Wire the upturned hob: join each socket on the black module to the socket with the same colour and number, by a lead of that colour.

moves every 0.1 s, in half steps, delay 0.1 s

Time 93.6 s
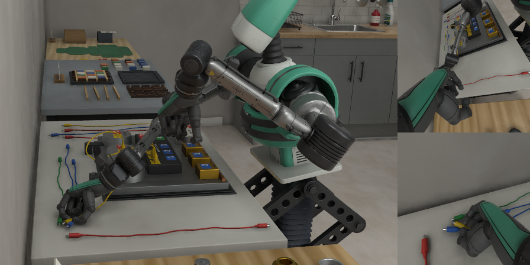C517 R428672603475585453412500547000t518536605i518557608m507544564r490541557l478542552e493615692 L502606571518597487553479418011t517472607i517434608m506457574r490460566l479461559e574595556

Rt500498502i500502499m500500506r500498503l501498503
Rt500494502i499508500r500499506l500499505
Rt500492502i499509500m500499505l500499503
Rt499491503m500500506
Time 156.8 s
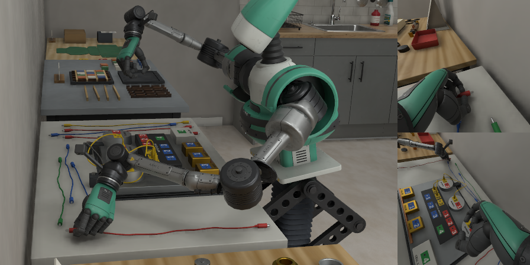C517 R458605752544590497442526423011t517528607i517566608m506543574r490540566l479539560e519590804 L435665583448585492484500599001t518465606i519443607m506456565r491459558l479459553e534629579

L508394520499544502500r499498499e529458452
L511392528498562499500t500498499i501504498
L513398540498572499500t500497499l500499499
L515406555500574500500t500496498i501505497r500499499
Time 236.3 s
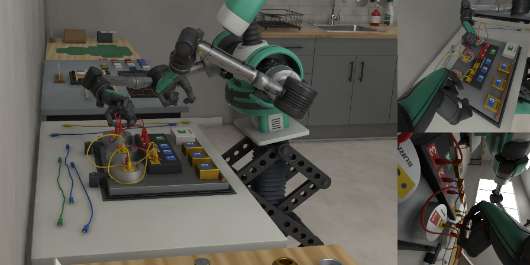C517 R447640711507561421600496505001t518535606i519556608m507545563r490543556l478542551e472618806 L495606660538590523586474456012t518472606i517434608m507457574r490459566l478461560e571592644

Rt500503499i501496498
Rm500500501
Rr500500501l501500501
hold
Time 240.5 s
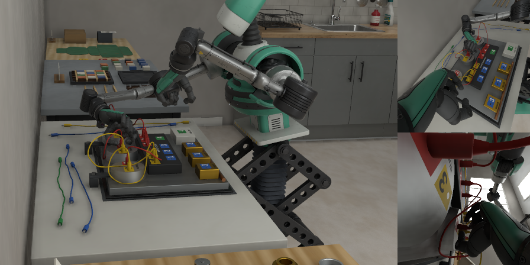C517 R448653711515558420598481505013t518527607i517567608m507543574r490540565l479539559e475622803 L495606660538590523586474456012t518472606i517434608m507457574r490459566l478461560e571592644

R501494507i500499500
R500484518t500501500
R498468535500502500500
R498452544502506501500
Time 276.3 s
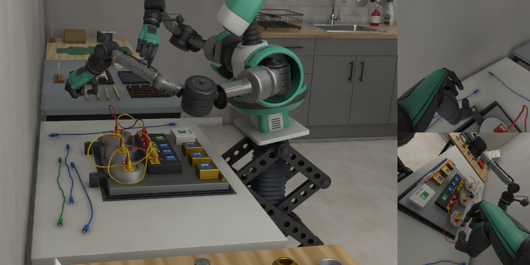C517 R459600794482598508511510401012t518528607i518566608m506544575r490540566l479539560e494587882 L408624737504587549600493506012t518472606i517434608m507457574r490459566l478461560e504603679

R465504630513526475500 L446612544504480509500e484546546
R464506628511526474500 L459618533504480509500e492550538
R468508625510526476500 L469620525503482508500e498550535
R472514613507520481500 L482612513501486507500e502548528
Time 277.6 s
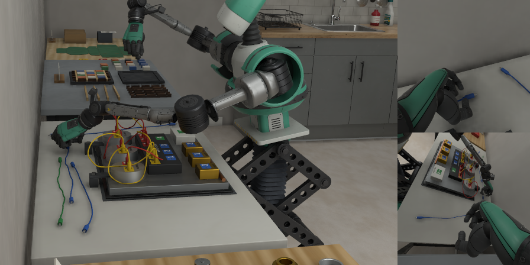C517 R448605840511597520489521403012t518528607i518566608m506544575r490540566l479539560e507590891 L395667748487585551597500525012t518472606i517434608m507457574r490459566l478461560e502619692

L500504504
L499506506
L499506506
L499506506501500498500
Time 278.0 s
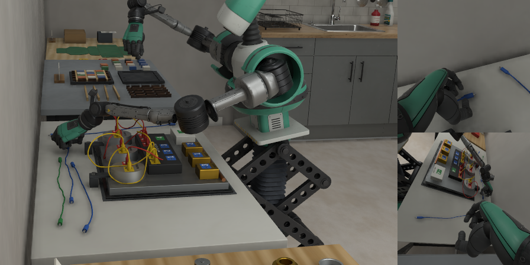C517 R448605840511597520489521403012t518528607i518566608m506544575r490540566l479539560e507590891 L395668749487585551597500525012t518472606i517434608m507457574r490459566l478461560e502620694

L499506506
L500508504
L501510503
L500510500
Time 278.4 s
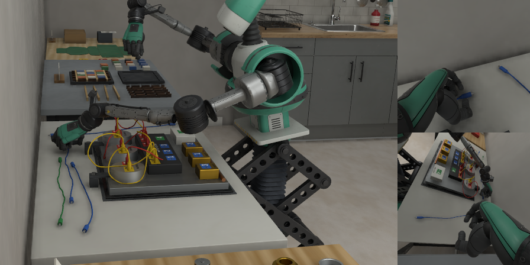C517 R448605840511597520489521403012t518528607i518566608m506544575r490540566l479539560e507590891 L395670750487585552597499525012t518472606i517434608m507457574r490459566l478461560e502620695

L500510500
L501510498
L500510500
L500508500
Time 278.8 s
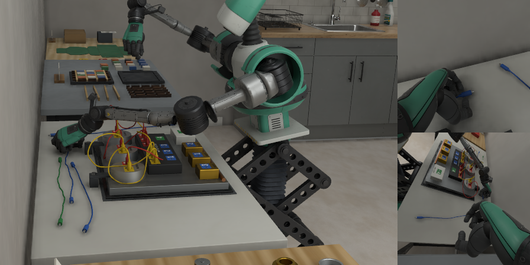C517 R448605840511597520489521403012t518528607i518566608m506544575r490540566l479539560e507590891 L395672750487585552597499525012t518472606i517434608m507457574r490459566l478461560e502621696

L500508500
L500510500
L500500500
hold
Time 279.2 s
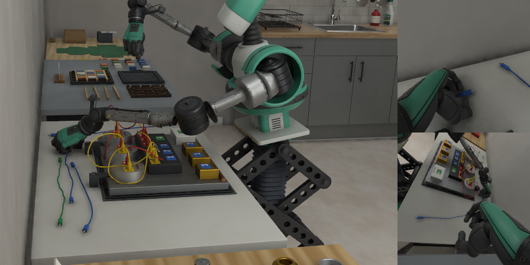C517 R449605840511597520489521403012t518528607i518566608m506544575r490540566l479539560e507589891 L395673750487585552597500525011t518472606i517434607m507457574r490459566l478461560e502621696

Lr500501501
hold
hold
Lt499500500
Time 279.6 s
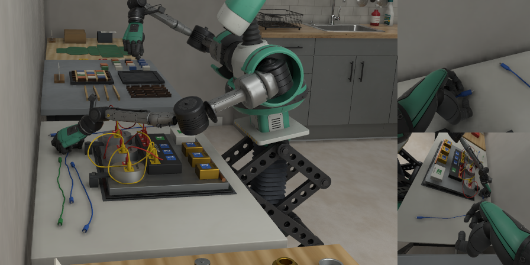C517 R449605840511597520489521403012t518528607i518566608m506544575r490540566l479539560e507590891 L395673750487585552597499525011t518472606i517435608m507457574r490460567l478461560e502621696

Lr500500499
hold
Lt499498500i500502500
Lt500495500i501505500
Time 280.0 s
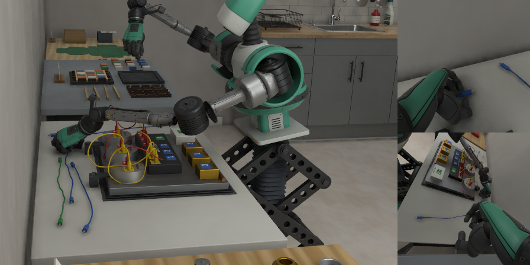C517 R449605840511597520489521403012t518528607i518566608m506544575r490540566l479539560e507590891 L395673750487585552597499525011t518472606i517435608m507457574r490460566l478461560e502621696

hold
Li501505500
Li500505500
Lt499498500i500505500
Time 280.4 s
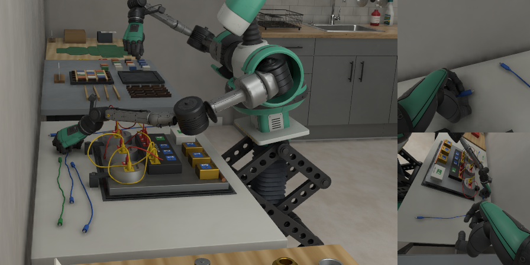C517 R449605840511597520489521403012t518528607i518566608m506544575r490540566l479539560e507590891 L395673750487585552597499525003t518467606i518441608m507457574r490460566l478461560e502621696

Li500505500
Lt500501500i500501500
Lt500498498i500503498m500500499r500499499l500500499
Lt501494497i501506496m500500497r500500497l501500497
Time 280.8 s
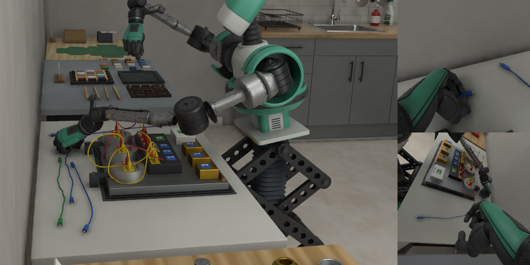C517 R449605840511597520489521403012t518528607i518566608m506544575r490540566l479539560e507590891 L395673750487585552597499525002t518467606i518443608m507457574r490460566l478461560e502621696

Lt501495497i501504497
L502500501t500494498i501506498m500500497r500500497
Lm500500497r500500497l501500498
Lm500500497l501500498
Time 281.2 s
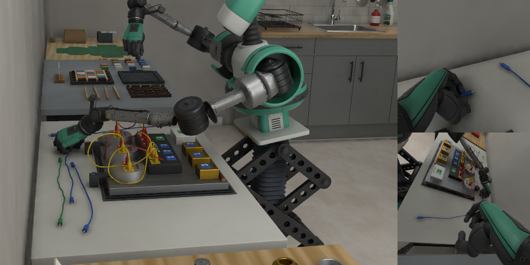C517 R448605840511597520489521403012t518528607i518566608m506544575r490540566l479539560e507590891 L395673750487585552597500525000t518466606i519444608m507456570r490460562l479461556e502621696

Lt501496498i501505498m500500497r500500497l500500498
L500500500t501497499i501503498m500500497r500500497l500500498
L500486500t501496499i501504498m500500497l500500498
L502466501t500497499m500500497r499499498l500499498
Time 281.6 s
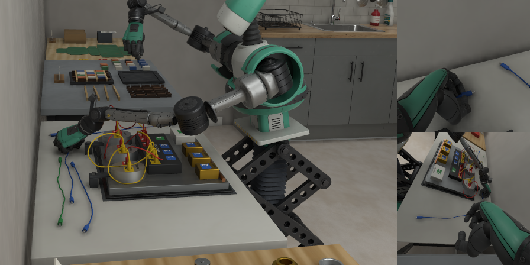C517 R448605840511597520489521403012t518528607i518566608m506544575r490540566l479539560e507590891 L395672750487585552597499525001t518466606i519444608m507456566r491460559l479461554e502621696

L505434498496504500500m500499498
L510408494489512499500
L516388490483524498500t500496498r500498499l500499499
L524380488475534496500t501495497i501505497m500499499e489432478
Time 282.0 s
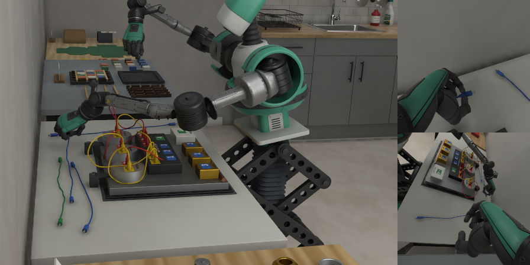C517 R448605840511597520489521403012t518528607i518566608m506544575r490540566l479539560e507590891 L397654749492588546599500516001t518466606i519444608m507455564r490459558l478459552e501614691

L534382481468540497500t501494497i501506497l500499499e492428476
L546388476464544500500t501493497i501507496r500499499e498434472
L558398469465548502500i501508496m500500499e510444462
L568404463466548505500t500492496e519450454
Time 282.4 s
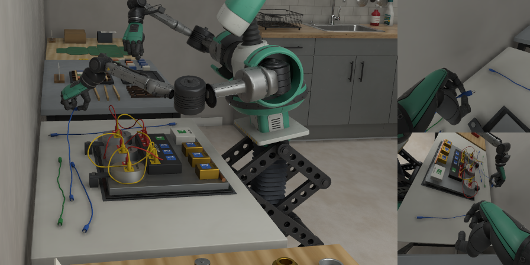C517 R448605840511597520489521403012t518528607i518566608m506544575r490540566l479539560e507590890 L406631743503597524599501485001t518466606i519444608m507455563r490457556l478458552e501600685

L579414455466546510500t501491496i502509495l500500499e529458443
L585426451467546512500
L593440449468548515500
L598450444469548516500
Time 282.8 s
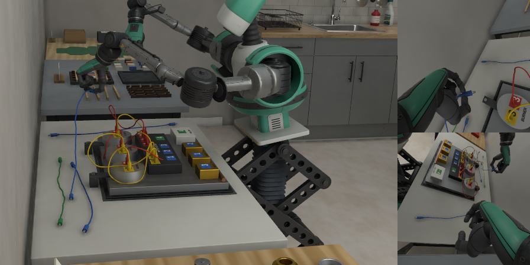C517 R448605840511597520489521403012t518528607i518566608m506544575r490540566l479539560e507590890 L424615733497600500588502452001t518466606i521444608m507455563r490457556l478458551e509594671

L601460442470546519500
L604470441472546520500
L608482438475546523500e598502426
L609490436478546525500e617504429
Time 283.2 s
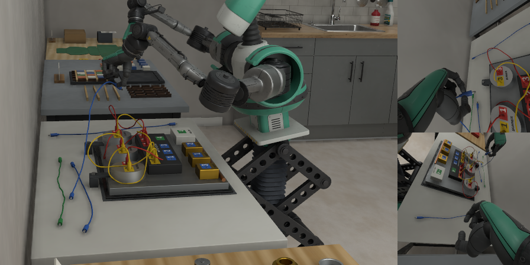C517 R448605840511597520489521403012t518528607i518566608m506544575r490540566l479539560e507590890 L445608720478596483567503426001t518466606i521444608m507455563r490457556l478458551e526593655

L609500436480546526500
L606508437482546527500
L604520436485546530500
L601530437488546532500
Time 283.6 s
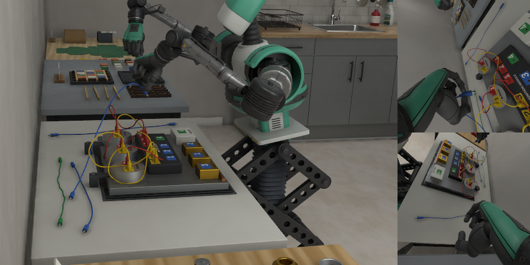C517 R448605840511597520489521403012t518528607i518566608m506544575r490540566l479539560e508589891 L467609706452586482538502408001t518466606i521444608m507455563r490457556l478458551e559594644

L592542442492544529500
L582550445495540527500e670460537
L566564450497538528500e630484544
L548582455500538531500e591516537
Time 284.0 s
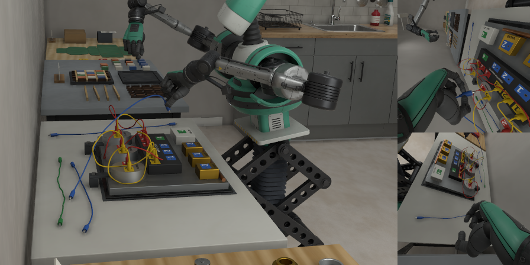C517 R449605840511597520489521403012t518528607i518566608m506544575r490540566l479539560e507590891 L484619696431573496508502400001t518466606i521444608m507455563r490457556l478458551e595588650

L531594462502534528500e549526523
L512590477502522519500
L499578488500512509500t502492497i499508496
L493554496t502493497i499507496
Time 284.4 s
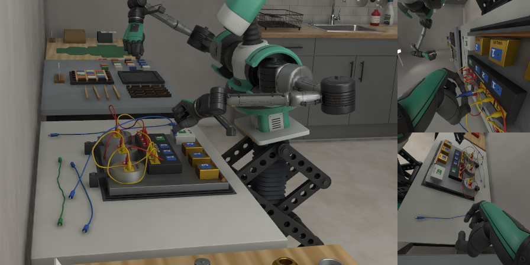C517 R449605840511597520489521403012t518528607i518566608m506544575r490540566l479539560e507589891 L487637691422561511490504401001t518466606i520444608m507455563r490457556l478458551e601592652

L494530499t502494498i500506497
L497512501t501495498i501505498
Lt501496498i501504498
Lt500496498m500500501l501500501
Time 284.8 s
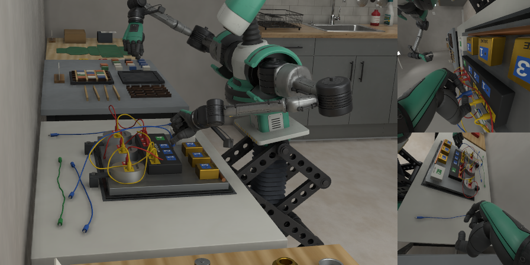C517 R449605840511597520489521403012t518528607i518566608m506544575r490540566l479539560e507589891 L486641691422561511489503401001t519466606i519444609m507455563r490457556l478458551e599592652

Lr500500501
hold
hold
L497516496501500507500
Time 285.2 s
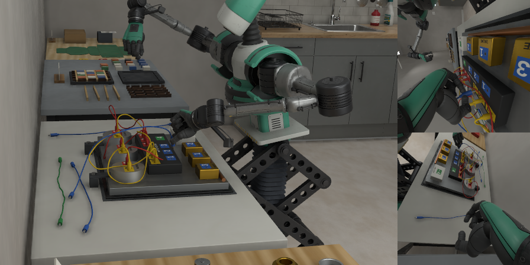C517 R448605840511597520489521403012t518528607i518566608m506544575r490540566l479539560e507589891 L486641691422561511489503401001t519466606i519444609m507455564r490457557l478459552e599592652

L495534493500500513500
L495534493500500513500
L497526496501500507500
L498520499501500503500e501512498
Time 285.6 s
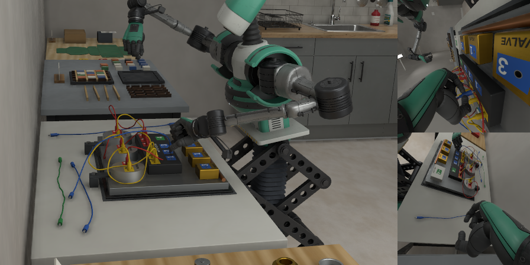C517 R448605840511597520489521403012t518528607i518566608m506544575r490540566l479539560e507589891 L485647690417555511489503401001t519466606i519444609m507455564r490457557l478459552e598593651

L500516500501500503500e500514500
L500510500e500508500
L500506500e498502499
L500506500t501495498i501505497e498502499
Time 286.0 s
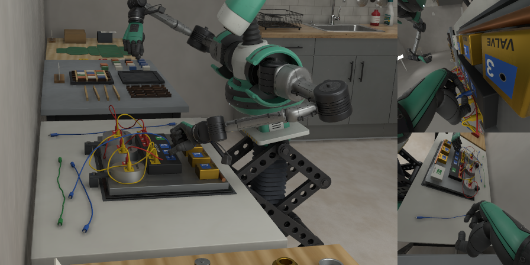C517 R449605840511597520489521403012t518528607i518566608m506544575r490540566l479539560e507590891 L485649690416554511489503401001t518466606i519444608m507455564r490457557l478459552e598595651

Lt501494498i501506496r500500499
Li501507496
Lt502493497i501508496m500500499
L501502498501500498500t502489495i502511494m500501500
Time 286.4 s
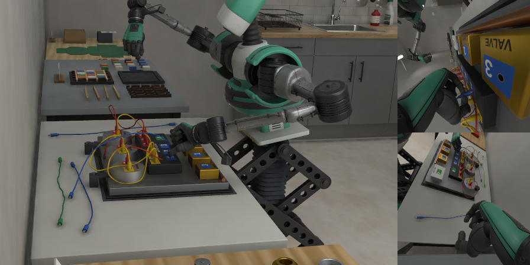C517 R449605840511597520489521403012t518528607i518566608m506544575r490540566l479539560e507590891 L485650690417554511489503401001t518465606i519444608m507455563r490457557l478459552e598595651

L503506499504500497500t503481489i504518487m500501501r500500501
L505512498507500495500t504473481i506524479
L505518498508500493500m500499500r499500500e495508497
L505520498509500491500t505473481i506525478e495512497
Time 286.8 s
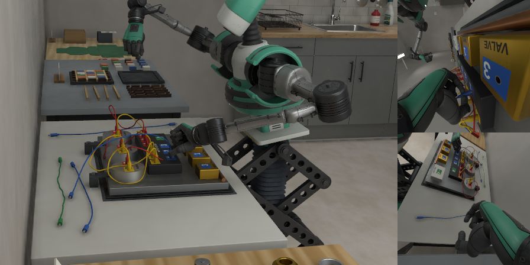C517 R449605840511597520489521403012t518528607i518566608m506544575r490540566l479539560e507590891 L486651690418556513489507401000t517464606i519444608m507456564r490457557l478459552e598596651

L505522498509500491500m500499499r500499499l500500499
L504526500509500491500t505474481
L503520499
hold
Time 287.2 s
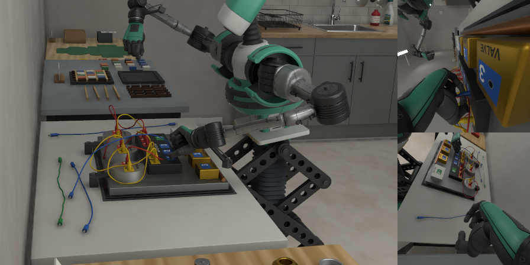C517 R449605840511597520489521403012t518528607i518566608m506544575r490540566l479539560e507589891 L486653690420558516490513401000t514463605i518443609m507455563r490457556l478459551e596597650

hold
hold
hold
hold
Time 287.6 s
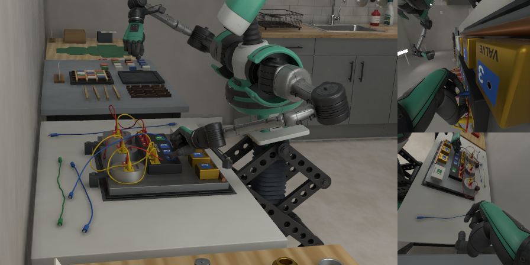C517 R449605840511597520489521403012t518528607i518566608m506544575r490540566l479539560e507589891 L486653690421559516490513401000t514463605i518443609m507455563r490457556l478459551e597597650

hold
L500518500
L500520500
L500508500
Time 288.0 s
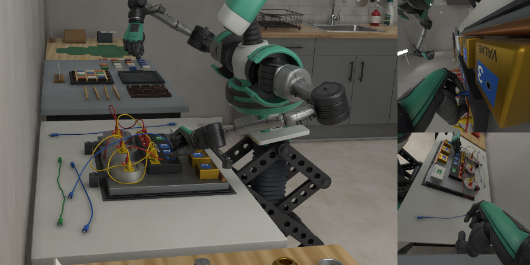C517 R449605840511597520489521403012t518528607i518566608m506544575r490540566l479539560e507589891 L486653690420558516490513401000t513463604i518443609m507455563r490457556l478459551e596597650

L500496500500500500500t506481488i505522485
L500494500t502493497i501509496
Lt499500500i500499500
Lt499501499
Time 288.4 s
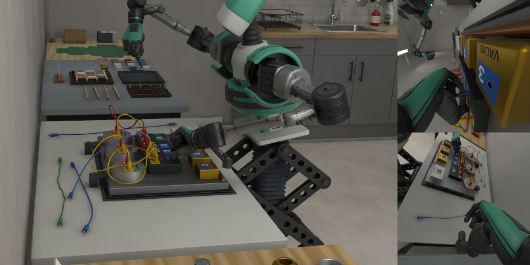C517 R449605840511597520489521403012t518528607i518566608m506544575r490540566l479539560e507590891 L486653690421559516490513401000t514464606i518443609m507455563r490457556l478459551e597597651

Lt499502499i500498500
Lt500502499i500498499
Lt500506501i499494499m500501502r500501501l500501501
Lt502507502i499491499m500501505r500501502l501503503
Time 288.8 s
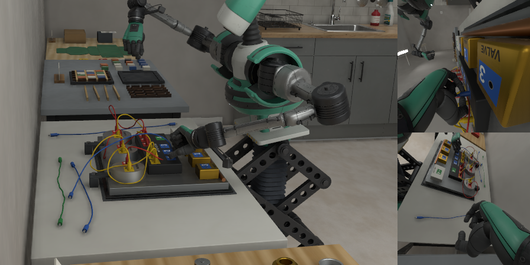C517 R448605840511597520489521403012t518528607i518566608m506544575r490540566l479539560e507589891 L486652690420558516490513401005t513467605i518439608m507455564r490457557l478459551e597597651

Lt503505501i499494499m500502507r500502503l500501504
Li500498500m499501507r500502507l500501503
L502498501t502500500i500501500m499500506l500499504
L509492500l501501504
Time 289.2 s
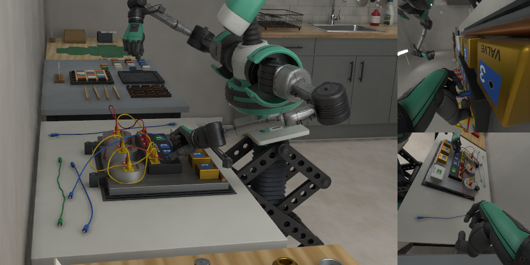C517 R449605840511597520489521403012t518528607i518566608m506544575r490540566l479539560e507589891 L486652690420558516490513401012t516472606i517434608m506457572r490459563l478460555e597597651

R499498497 L519484498r500500502l501500504
R497490487 L533468497t501500500m500500501r500500502l501501502
R490482470500502500500 L543454495499500497500l500500502
R479480440499510497500 L543438495494492486500l500500501
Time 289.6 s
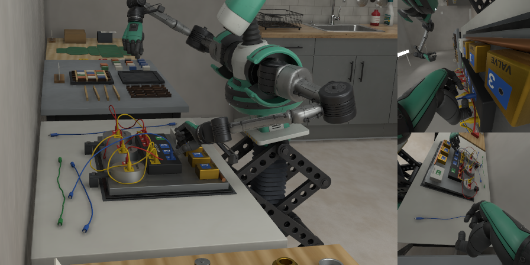C517 R447603837511597520488521403012t518528607i518566608m506544575r490540566l479539560e505589889 L493646689421559515490513401011t517472606i517434608m506456574r490459566l479461559e605596655

R467484411496520494500 L535428498489486472500
R458488393491534491500 L519418498488478462500
R453492384488544487500 L504412497489474456500
R454496383487550487500 L496404491490468448500
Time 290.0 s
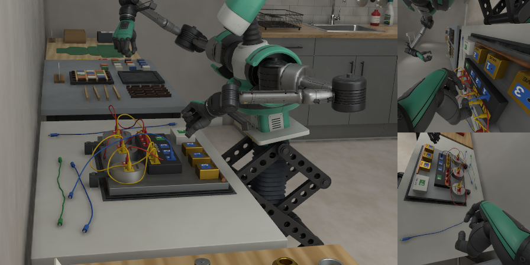C517 R440600815521597512468518407012t518528607i518566608m506544575r490540566l479539560e491588880 L498630688437578499506504400011t517472606i517434608m506457574r490459566l479461560e609589658

R455502381484552487500e455492457 L493398483490464444500
R455504381482552491500 L489396470494458441500
R454506383482552491500 L485402454499454439500
R456510383481552493500 L482420435505452437500
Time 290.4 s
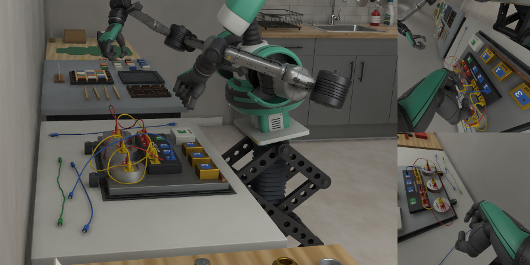C517 R431601789530595492437513424012t518528607i518566608m506544575r490540566l479539560e482587870 L497609681478596483534491406011t517472606i517434608m506457574r490459566l479461560e588588647

R456516383482552495500 L479444418506454440500
R456522383481552497500e470498453 L479474413506464454500
R458526384480552499500 L482500421505476469500
R461532386480552499500 L490516445504488484500
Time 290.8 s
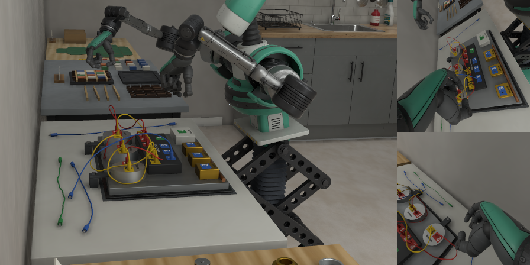C517 R421605764525592470413508451012t518528607i518566608m506544575r490540566l479539560e474587859 L495603664516598487552480417012t517472606i517434608m506457574r490459566l479461560e568591644

R462544389479552501500 L497522471500496496500
R462562398480550503500 L498516490
R467576411482548504500
R476584436487536504500
